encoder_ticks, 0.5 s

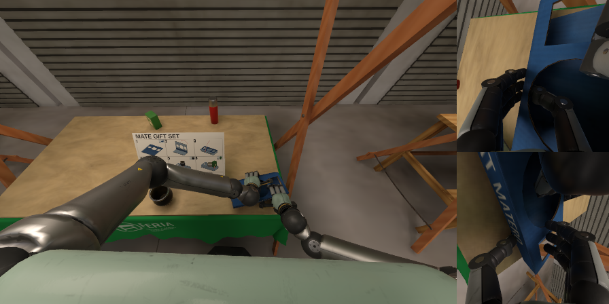R joints 5 54 -70 120 39 -49 40, 433 -209 41, 72 5 -69, 68 9 72, 48, tips 0 -36 144, 23 29 147, 0 30 146, -23 26 146. L joints 57 7 -111 86 -10 -62 141, 514 -128 25, 67 -24 -70, -73 -33 -59, 0, tips 0 -5 139, 23 -17 148, 0 -19 147, -23 -21 147. Torso joints 804. Base. Head 2 52. Camera 127 1 759, 61 2 -79, 3 -100 0
2102,2659,1250,3411,2489,1489,2500,48,0,-36,144,23,29,147,0,30,146,-23,26,146,2695,2124,785,3031,1938,1339,3656,0,0,-5,139,23,-17,148,0,-19,147,-23,-21,147,804,0,0,2048,2070,2640

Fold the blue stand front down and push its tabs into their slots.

2125,2650,1282,3396,2382,1455,2584,32,0,-24,143,23,29,147,0,30,146,-23,26,146,2692,2118,782,3040,1937,1344,3655,0,0,-14,132,23,2,140,0,-3,141,-23,-7,142,803,0,0,2048,2069,2640
